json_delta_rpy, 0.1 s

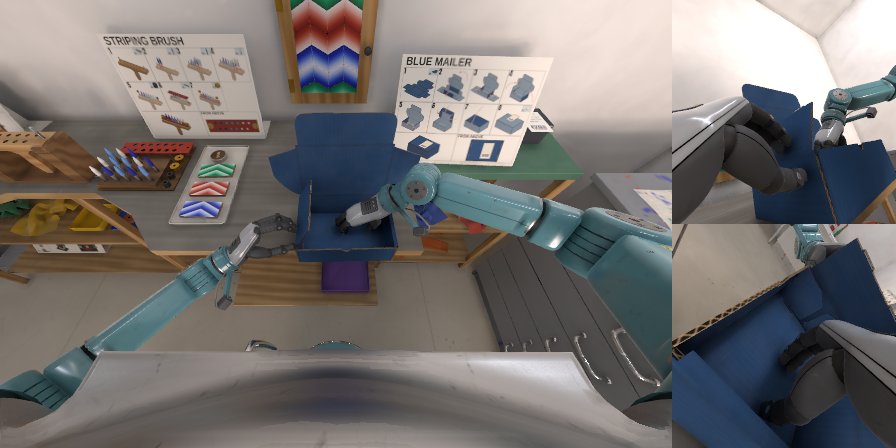R 447 -58 18, 19 3 -98, -8 100 1, 50, tips 13 14 124, 21 81 125, 4 78 125. L 386 108 78, 27 -90 -34, -47 19 -86, 32, tips 16 -23 124, 20 -70 125, 5 -70 126. Base. Head 0 57. Camera 126 1 539, 54 0 -84, 0 -100 0

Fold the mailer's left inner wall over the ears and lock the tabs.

{"right": {"grip": 0.49, "thumb": {"thumb_x": -0.6, "thumb_y": -1.1, "thumb_z": 0.0}}, "left": {"position": {"x": -1.7, "y": -1.6, "z": 2.0}, "rotation": {"roll": 3.4, "pitch": -3.0, "yaw": -5.0}, "grip": 0.33}}
